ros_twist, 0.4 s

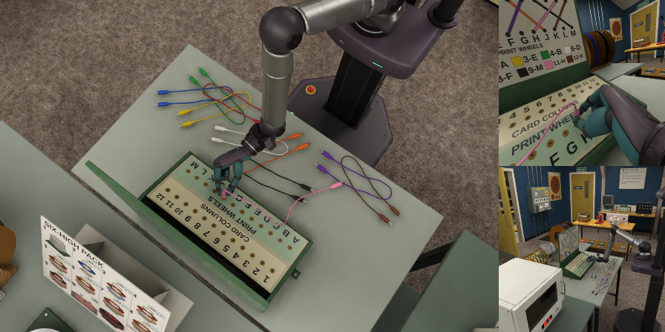R 670 -61 905, 76 37 -53, 57 -77 28, 0, tips 20 37 123, 17 58 126, 7 45 63, -10 43 56, -22 42 51. Base. Camera 908 222 2192, -25 -20 -95, -61 80 -1

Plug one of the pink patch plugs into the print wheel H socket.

twist: {linear: {x: 0.000, y: -0.001, z: 0.023}, angular: {x: 0.07, y: 0.05, z: 0.03}}
gripper: {position: 0.000}
thumb: {thumb_x: 0.006, thumb_y: -0.034, thumb_z: 0.013}
index: {index_x: -0.008, index_y: 0.047, index_z: 0.022}
middle: {middle_x: 0.000, middle_y: 0.000, middle_z: 0.000}
ring: {ring_x: 0.000, ring_y: 0.000, ring_z: 0.000}
little: {little_x: 0.000, little_y: 0.000, little_z: 0.000}
cmd_vel: {linear: {x: 0.000, y: 0.000}, angular: {z: 0.000}}
